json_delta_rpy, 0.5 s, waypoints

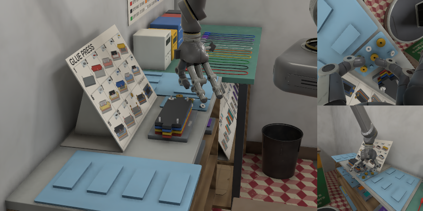R 515 -76 52, 0 0 -100, -88 47 0, 21, tips 0 -24 158, 30 124 157, 0 21 160, -30 122 159. Base. Camera -162 1225 616, 49 -78 -39, -85 -52 -1

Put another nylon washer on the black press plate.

{"arm": {"position": {"x": -1.0, "y": -15.7, "z": -12.1}, "rotation": {"roll": -0.1, "pitch": -0.1, "yaw": -1.6}, "thumb": {"thumb_x": 0.0, "thumb_y": 0.2, "thumb_z": 0.0}, "index": {"index_x": 0.0, "index_y": -0.2, "index_z": 0.5}, "middle": {"middle_x": 0.0, "middle_y": -0.1, "middle_z": 0.1}, "ring": {"ring_x": 0.0, "ring_y": 3.3, "ring_z": -3.2}}, "base": {"forward": -0.1, "left": 0.0, "turn_left": 0.0}}
